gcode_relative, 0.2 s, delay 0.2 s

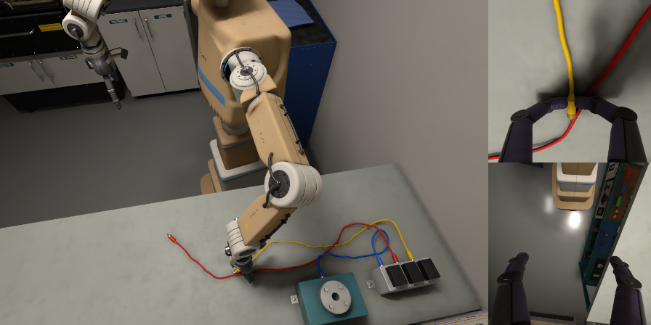R 409 -29 330, 0 0 -100, 0 100 0, 126, tips 0 -74 146, 0 74 147. L 172 595 -1, 5 2 -100, -28 96 1, 7, tips 0 14 129, 0 -9 130. Base. Camera 202 796 941, -16 -54 -83, -95 32 -3

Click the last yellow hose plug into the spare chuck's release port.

T1 G91 G1 X-0.4 Y0.2 Z0.2
T2 G91 G1 X-3.4 Y-0.5 Z9.2 A0.0 B0.0 C0.0 S0.0
